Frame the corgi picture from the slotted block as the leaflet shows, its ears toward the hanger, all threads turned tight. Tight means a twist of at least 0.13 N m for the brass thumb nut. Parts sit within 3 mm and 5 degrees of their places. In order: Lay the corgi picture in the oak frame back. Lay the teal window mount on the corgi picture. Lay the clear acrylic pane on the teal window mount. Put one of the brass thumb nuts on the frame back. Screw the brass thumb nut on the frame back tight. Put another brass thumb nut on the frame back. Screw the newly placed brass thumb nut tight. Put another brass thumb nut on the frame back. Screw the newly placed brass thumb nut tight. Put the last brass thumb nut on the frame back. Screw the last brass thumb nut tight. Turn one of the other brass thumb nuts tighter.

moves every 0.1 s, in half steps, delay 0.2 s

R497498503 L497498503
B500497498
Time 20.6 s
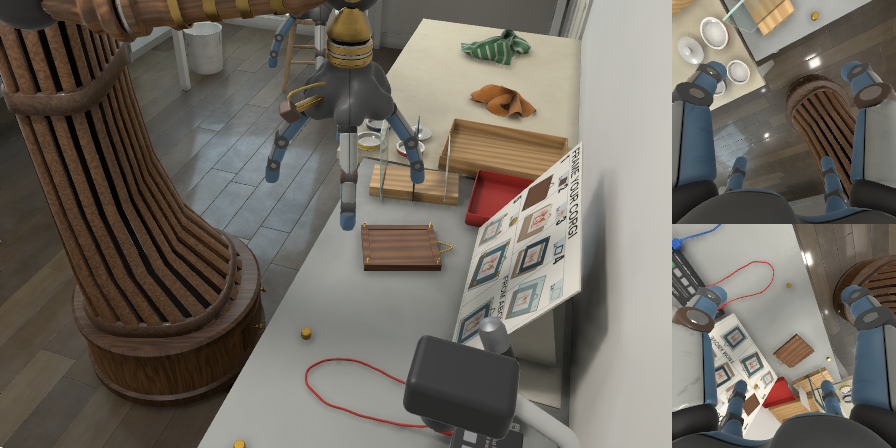C539 R505622430500600500498500600195t500390679i609500679m500609679r391500679e401557439 L494638569500600500502500400195t500610679i610500679m500390679r390500679e441580659

B499489492
B497478484
B495468477
B494460471
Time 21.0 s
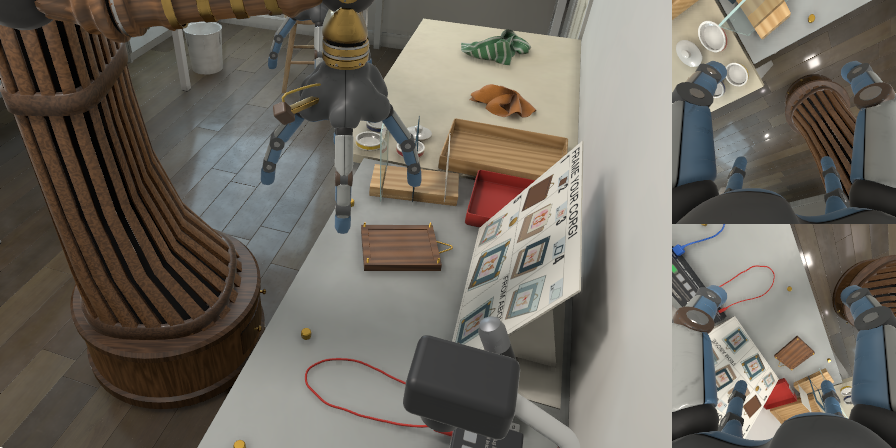C539 R502621424500600499501501600195t500390679i609500679m500609679r391500679e397557434 L493638563500600499499499400195t500610679i610500679m500390679r390500679e443580652

R495502491 B493455467
B493453465
B493453465
B494457468
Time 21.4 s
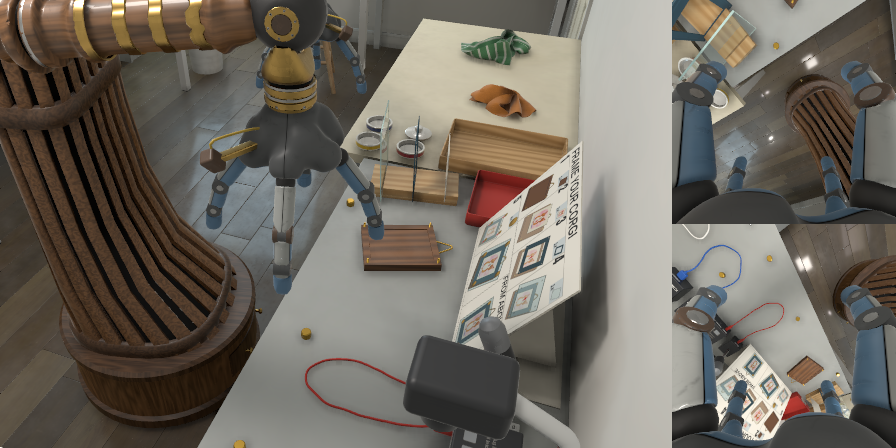C539 R485622395500600500509500600195t500390679i609500679m500609679r391500679e385557419 L488638535500600500491500400195t500610679i610500679m500390679r390500679e445580633

B494463473
B496471478
B497481485
B499492493
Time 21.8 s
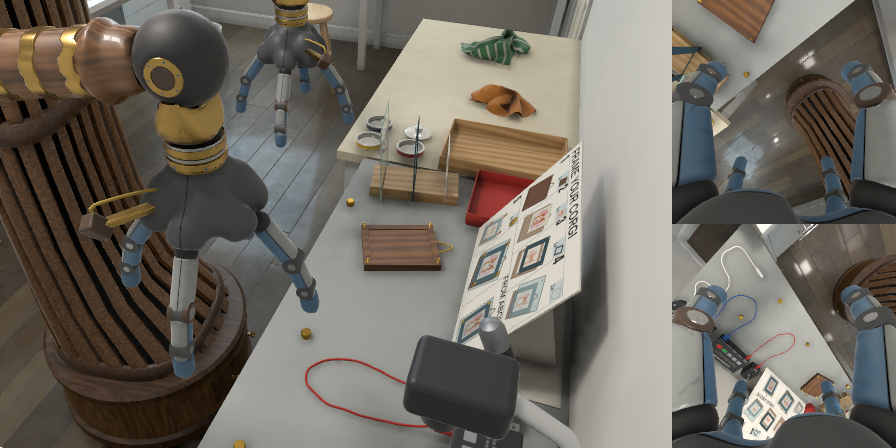C539 R463622366500600501519499598195t500390679i609500679m500609679r391500679e363557396 L480638504500600501481501402195t500610679i610500679m500390679r390500679e447580604

hold
hold
hold
hold
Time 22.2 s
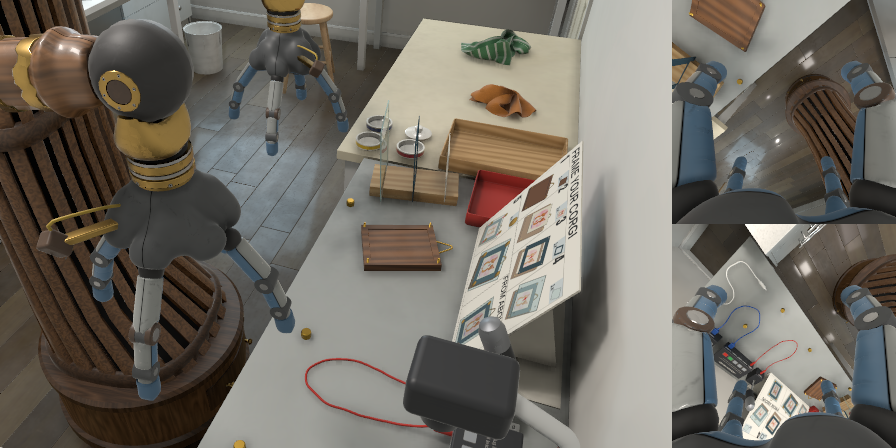C539 R461622364500600500520500598195t500390679i609500679m500609679r391500679e361557394 L479638502500600500480500402195t500610679i610500679m500390679r390500679e447580601

hold
hold
hold
hold
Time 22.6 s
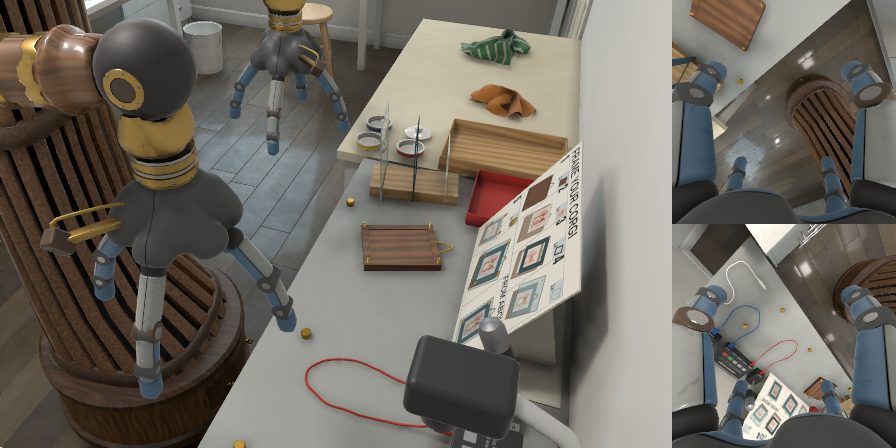C539 R461622363500600500520500598195t500390679i609500679m500609679r391500679e361557394 L479638501500600500480500402195t500610679i610500679m500390679r390500679e447580600

hold
R499496504
hold
Re505502497 L497498500e507502495
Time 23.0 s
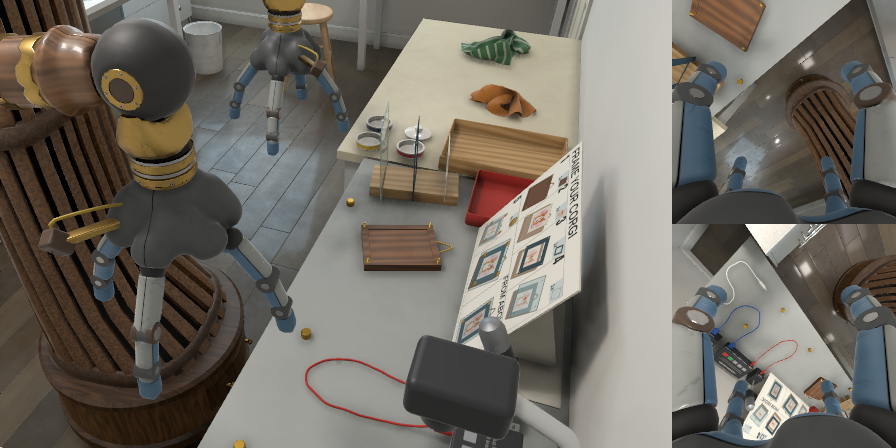C539 R461622363500600500520500598195t500390679i609500679m500609679r391500679e361557394 L479638502500600500480500402195t500610679i610500679m500390679r390500679e447580600

Re504508495 Le509508495
Re505510494 Le509512495
Re505512491 Le509516495
R497494503e505516491 L499496504e511520496
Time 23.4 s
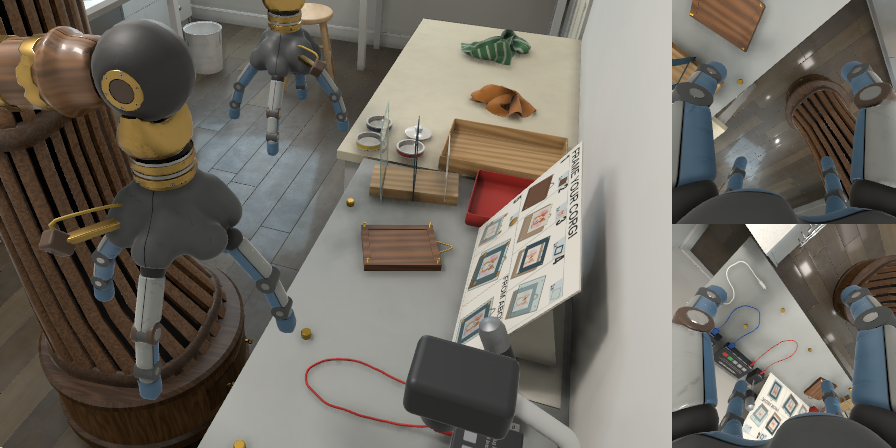C539 R461622363500600500520500598195t500390679i609500679m500609679r391500679e361558394 L479638501500600500480500402195t500610679i610500679m500390679r390500679e448581600

Re506518489 Le514522496
Re506520489 Le515524494
Re507522488 Le516526493
Re507524488 Le518528491
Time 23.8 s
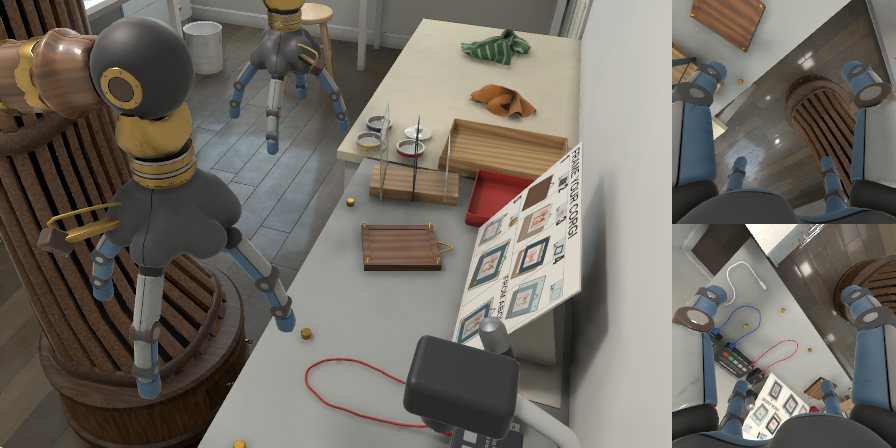C539 R461622363500600500520500598195t500390679i609500679m500609679r391500679e361563392 L479637501500600500480500402195t500610679i610500679m500390679r390500679e450587600

Re509524486 Le518530491
Re509524486 Le518530491
Re509524486 Le519528490
Re509524486 Le519528490
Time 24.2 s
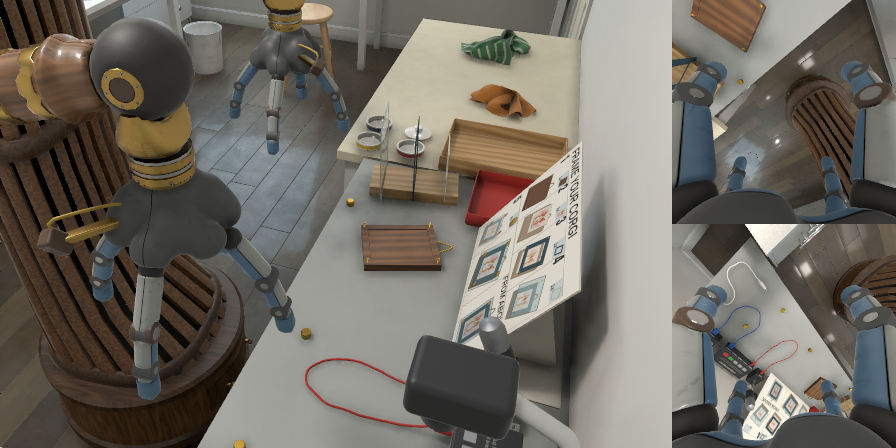C539 R461622363500600500520500598195t500390679i609500679m500609679r391500679e361567390 L479637501500600500480500402195t500610679i610500679m500390679r390500679e452592599

Re509524486 Le519528490
Re509524486 Le519528490
Re509524486 Le526522493
Re510524488 L497500503e538514497
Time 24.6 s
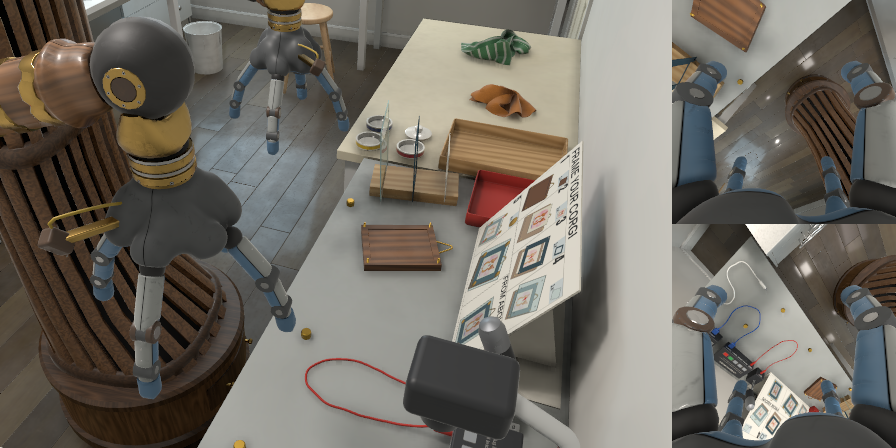C539 R461622363500600500520500598195t500390679i609500679m500609679r391500679e362574387 L479637501500600500480500402195t500610679i610500679m500390679r390500679e456601598

Re510524488 Le546506501
Re510522488 Le546504501
R499498504e510520488 Le542504498
Re510520488 Le538506497
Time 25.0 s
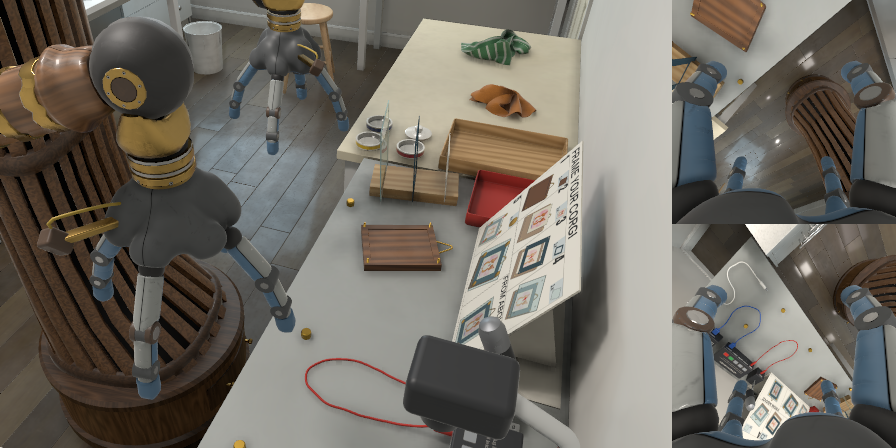C539 R461622363500600500520500598195t500390679i609500679m500609679r391500679e362580385 L479637501500600500480500402195t500610679i610500679m500390679r390500679e464603598

R499498502e509516489 L499500502e531504497
Re509512492 Le524502496
R497500503
Re505506497 Le513500497
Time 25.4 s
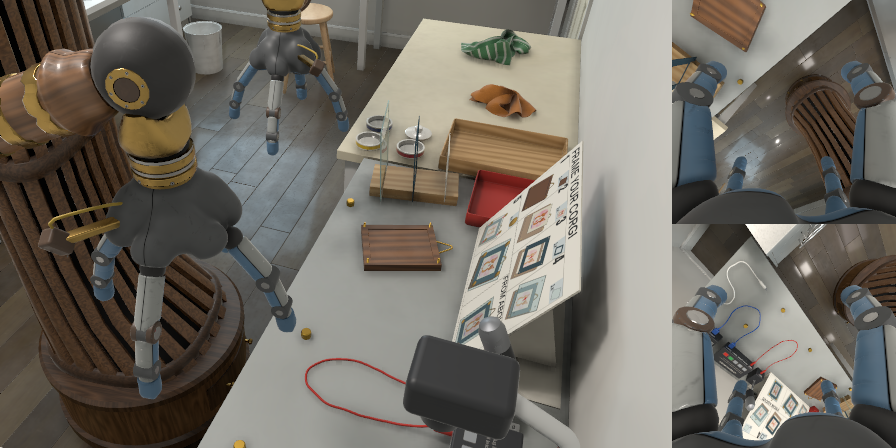C539 R461622363500600500520500598195t500390679i609500679m500609679r391500679e363584383 L479638501500600500480500402195t500610679i610500679m500390679r390500679e470605598

hold
hold
hold
hold
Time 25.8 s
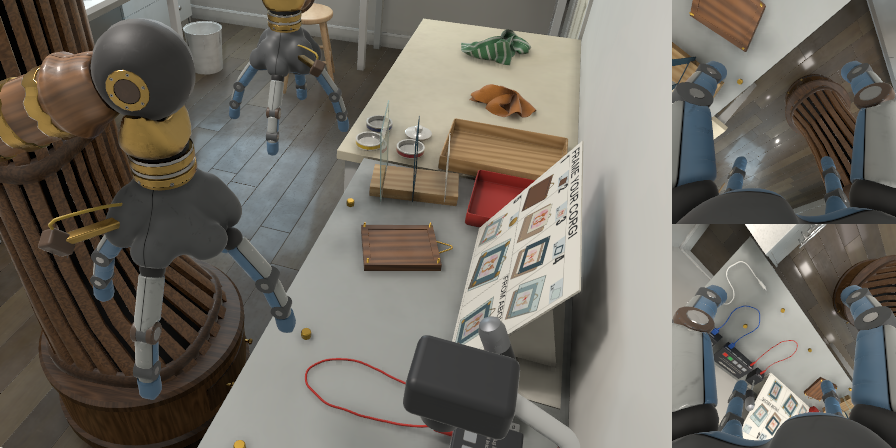C539 R461622363500600500520500598195t500390679i609500679m500609679r391500679e364585382 L479637501500600500480500402195t500610679i610500679m500390679r390500679e472605598

hold
Li506500498r494500498
Li516500493r484500493
Li525500487r475500487
Li527500483r473500483
Li519500487r481500487
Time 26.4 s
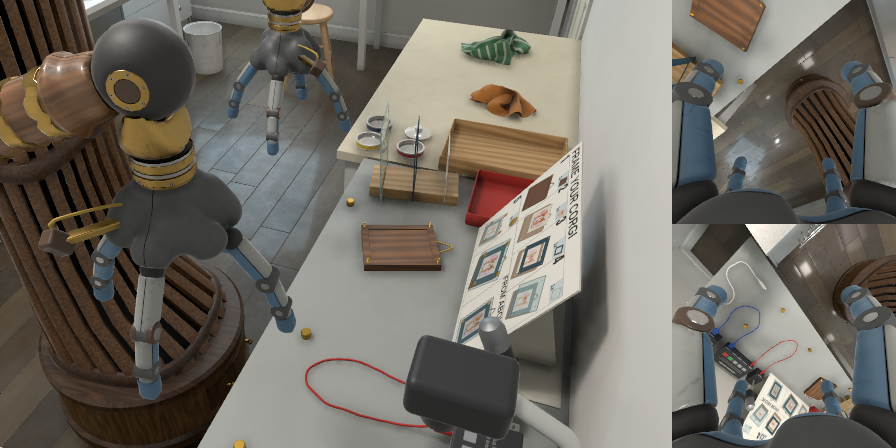C539 R461622363500600500520500598195t500390679i609500679m500609679r391500679e364585382 L479638501500600500480500402195t500610679i621500675m500390679r379500675e472605598

Li512500491r488500491
hold
hold
R508494525499504492500t500503500i498500500m500498500r502500500e492504501 L514496509500508500500t500497500m500503500
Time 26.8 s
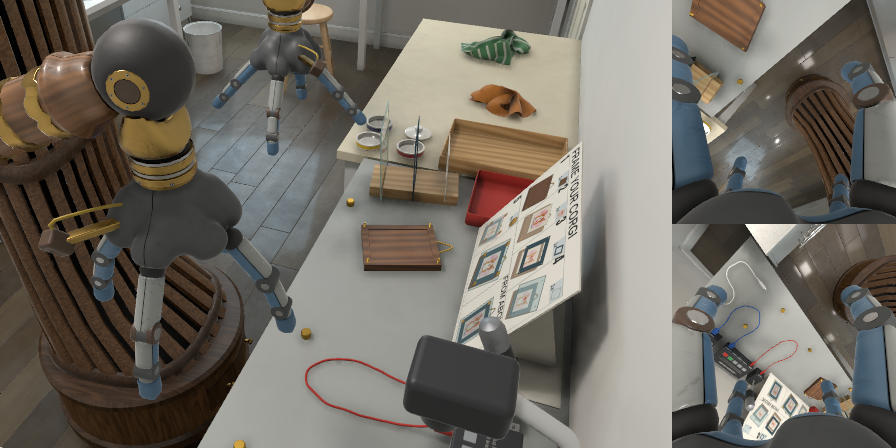C539 R461622363500600500520500598195t500390679i609500679m500609679r391500679e364585382 L479638501500600500480500402195t500610679i645500658m500390679r355500659e472605598

R519492549498508480500t500508500i492500500m500492500r508500500e484522513 L529494516500516500500t500492500m500509500
R528490574498512470500t500512500i488500500m500488500r512500500e479550535 L539490519498520499500t500488500m500512500e526472519
R535488593500516462500t500510500i489500500m500489500r511500500e480570553 L545490521498522499500t500490500m500511500e538454526
R541488605501518457500t500507500i489500500m500489500r511500500 L551488523498526499500t500493500m500511500e555430534
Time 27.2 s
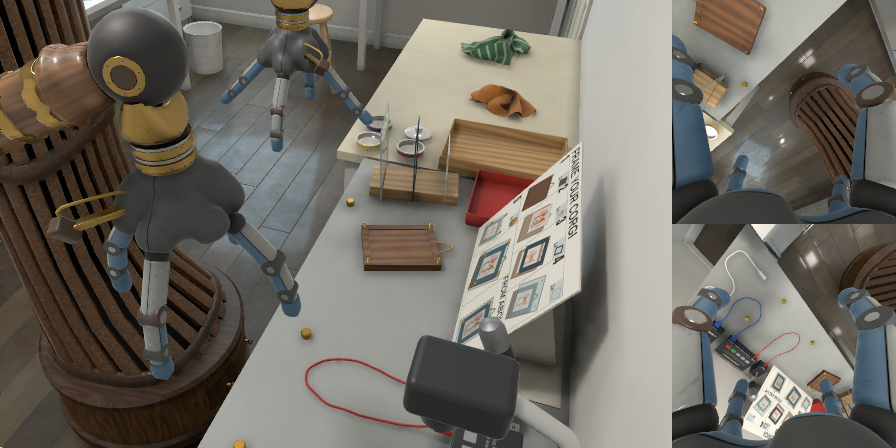C539 R464621370510600499524499597187t500397679i603500679m500603679r397500679e361587383 L483637503500600500472500404187t500603679i645500659m500397679r355500659e474603600

R546488612504518454500t500505500i496500500m500496500r504500500 L558488524501528498500t500495500m500511500e559418538
R547488613505516453500t500505500i496500500m500496500r504500500 L562486525500530500500t500495500m500511500e546430532
R544490605505516455500t500498501i494500501m500494501r506500501 L559486525498530499500t500494500m500511500e534440531
R530492574504510467500t500497500i500500499m500500499r500500499 L542490518498522499500t500492500m500511500e525452523
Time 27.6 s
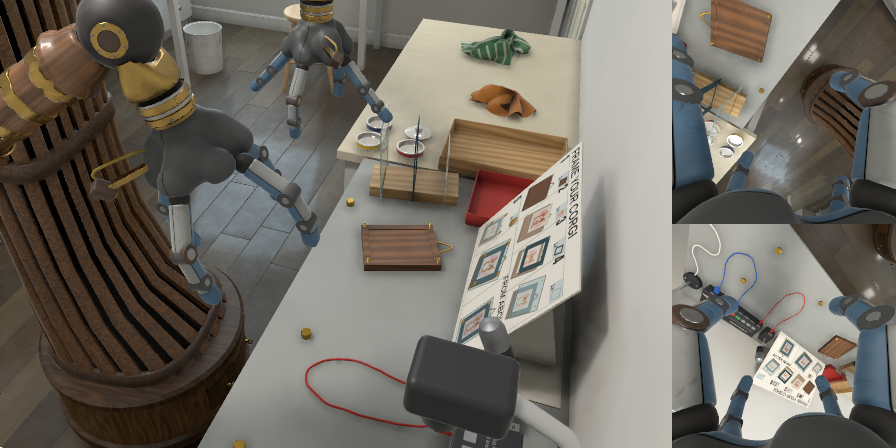C539 R475618392541591497535488593166t500407679i592500679m500592679r408500679e357604398 L495635507501600501453501412162t500593679i645500659m500412679r355500659e484590607

R514494540501504483500t500503499i499500499m500499499r501500499 L520494511500510500500t500492500m500511500e517470511
R506498521502502491500t500511501i487500501m500487501r513500501 L509496505500504500500t500492500m500512500e509484505
R505498517503502493500t500502500i499500500m500499500r501500500 L507496503498504499500t500492500m500512500e506486505
R506496518503502493500t500499500i503500500m500503500r497500500 L509496505498506499500t500492500m500512500e506486505
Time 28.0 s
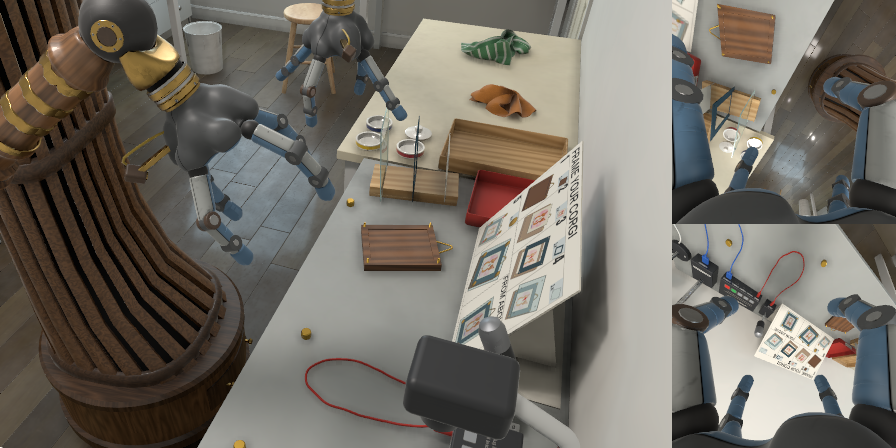C539 R481617406558581495538478590156t500411679i587500679m500587679r413500679e355619417 L504633511501600500441501419135t500582679i645500659m500427679r355500659e490579613

R505496519501502493500t500497499 L508498506500506500500t500492500m500512500
R504498521501502493500 L508498509500504500500t500492500m500512500
R505496522501502493500 L509496508500504500500t500490500m500512500
R506496521501502493500 L508496506500506500500t500489500m500513500
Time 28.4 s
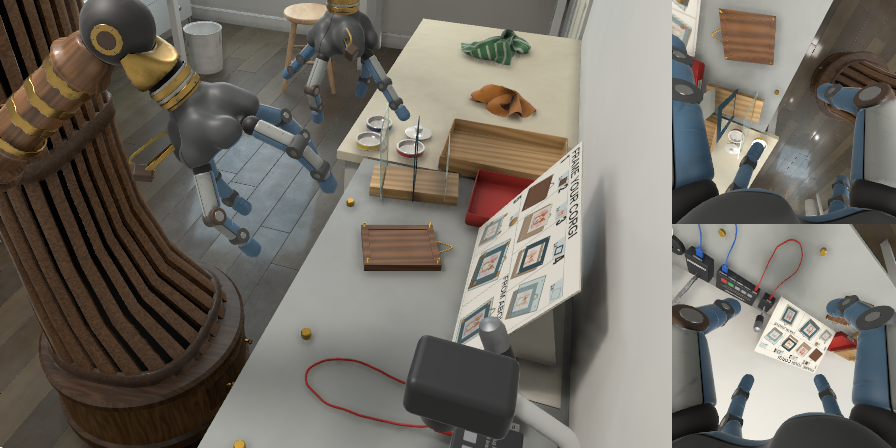C539 R483616410563578496538474589159t500410679i589500679m500589679r411500679e355623422 L506633511502600500438501422110t500572679i645500659m500442679r355500659e491577614

R506498518501502493500 L508496506t500488500m500513500
R506498518501502493500e513524547 L508498506498504499500t500488500m500513500
R506496521501502493500e539542586 L509498505498506499500t500487500m500506500
R505496522501504493500e557550614 L509496508500506500500t500487500m500505500
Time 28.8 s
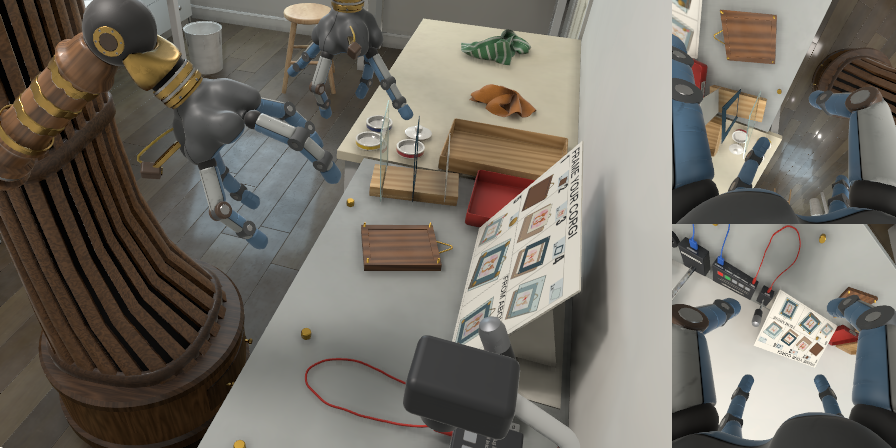C539 R485616413567574495538472588160t500410679i589500679m500589679r411500679e356626430 L508632512502600500435501424080t500557679i645500659m500457679r355500659e491576615

R506496521501504493500e567544624 L509496508500504500500t500487500
R508494519501502493500e571534625 L509496508500504500500t500497499i501500499m500506499r499500499
R505498519502502494500e571522622 L508498506500506500500t500491496i499500501m500515494r501500501
R504502521502504494500e560512610 L506498505t500496500i502500498m500499500r498500498
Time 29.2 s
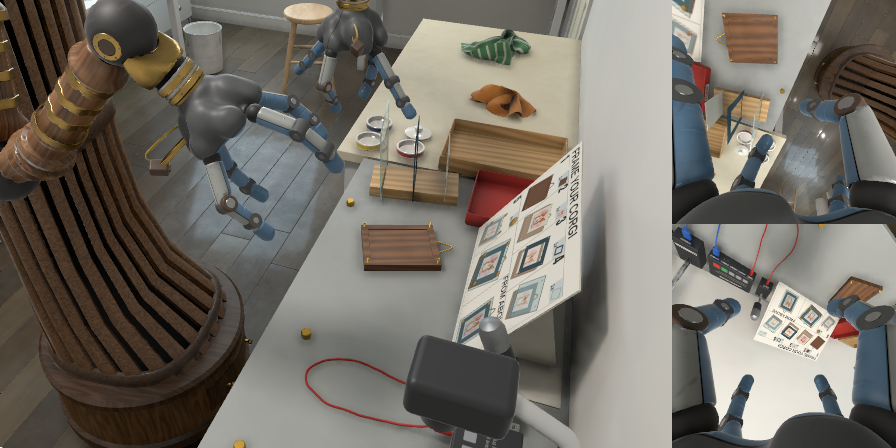C539 R487615417571570495537468587160t500410679i589500679m500589679r411500679e369636456 L511632513502600500432501426060t500542679i644500659m500463679r356500659e492575615

R504500521501504493500e550504597 L506496505501504498500t500493499i500500499m500505498r500500499
R503498518499502494500e543498581 L509496505501506498500t500500502i502500498m500492503r498500498
R505498519501502496500e534496566 L509496505498506499500t500501501i504500496r496500496
R505498517502504494500e526494560 L506496505498504499500i505500496r497500497
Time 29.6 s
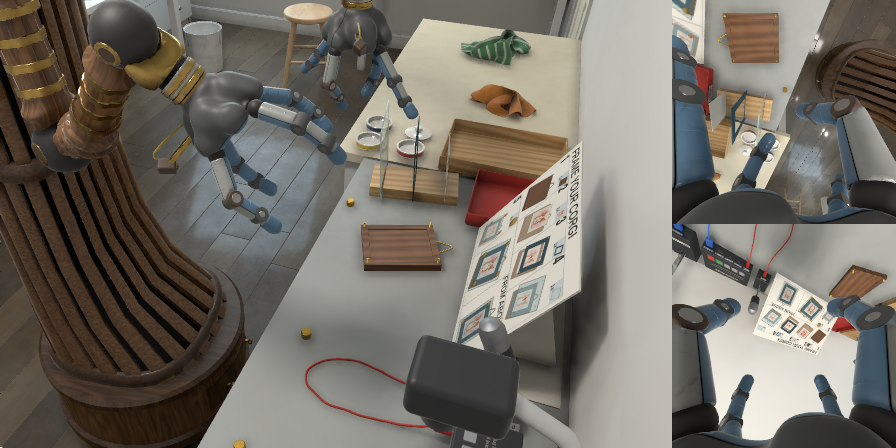C539 R489615421575566495537465586160t500410679i589500679m500589679r411500679e381637480 L513632514502600500429502429048t500536678i641500662m500468677r359500662e492573615

R505500519501502493500e517494555 L506496505500504500500i505500496r495500496
R505498519501502493500e511494547 L507496503500506500500i503500497r497500497
R503498518502502494500e507494539 L507496503500506500500r495500496
R505498517502502494500e502494535 L507496503500504500500r495500496
